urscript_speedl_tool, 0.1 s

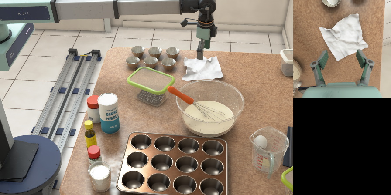R 215 986 1511, 0 100 0, 41 0 91, 80. Base. Camera 1988, -2 63 78, 100 3 0

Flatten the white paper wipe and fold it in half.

speedl(in_tool([-0.001, -0.029, 0.026, 0.00, 0.00, 0.70]), a=5)
rq_move(53)
set_base([0.000, 0.000, 0.00])
